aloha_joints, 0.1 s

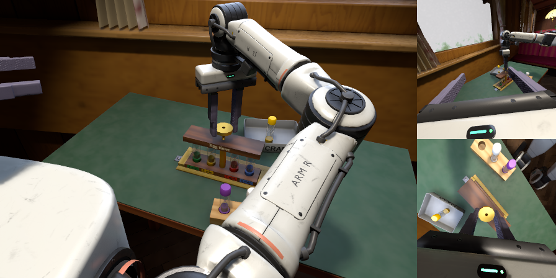R joints 101 30 -86 71 -84 102 -169, 553 -198 144, 0 0 -100, -51 86 0, 44. L joints 22 38 23 139 -92 75 0, 423 177 313, 65 -75 -13, -75 -66 2, 128. Torso joints 259. Base. Camera -40 -273 563, 78 15 -60, 19 -98 0
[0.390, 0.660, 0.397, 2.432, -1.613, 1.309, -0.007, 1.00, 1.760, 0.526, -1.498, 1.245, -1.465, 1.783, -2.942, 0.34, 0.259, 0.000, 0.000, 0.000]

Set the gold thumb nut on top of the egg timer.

[0.390, 0.660, 0.397, 2.432, -1.613, 1.309, -0.008, 1.00, 1.752, 0.532, -1.500, 1.254, -1.469, 1.775, -2.938, 0.26, 0.260, 0.000, 0.000, 0.000]
